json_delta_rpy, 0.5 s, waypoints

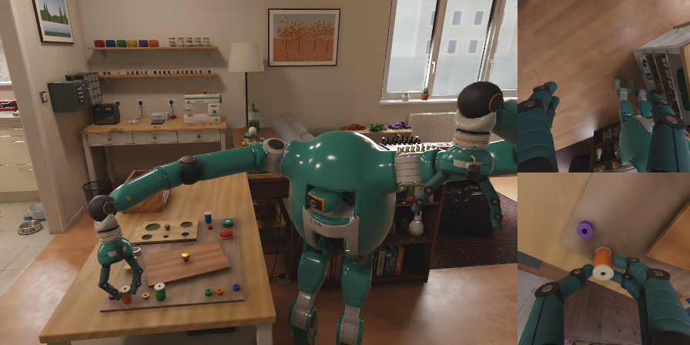R 651 -432 47, 11 28 -95, -94 34 -1, 22, tips 0 -22 145, 12 20 146, -12 14 147. L 425 325 335, 0 0 -100, 0 -100 0, 126, tips 0 75 145, 12 -74 147, -12 -74 147. Base. Camera 1179 221 662, -85 -40 -34, -42 91 -1

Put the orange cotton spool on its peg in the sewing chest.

{"right": {"position": {"x": -3.7, "y": -3.5, "z": 18.8}, "rotation": {"roll": 0.0, "pitch": 0.0, "yaw": 0.5}, "grip": 0.04, "thumb": {"thumb_x": 0.0, "thumb_y": 8.1, "thumb_z": -2.7}, "index": {"index_x": 0.0, "index_y": -6.7, "index_z": -2.1}, "middle": {"middle_x": 0.0, "middle_y": -5.8, "middle_z": -2.6}}, "base": {"forward": -0.1, "left": 0.0, "turn_left": 0.0}}
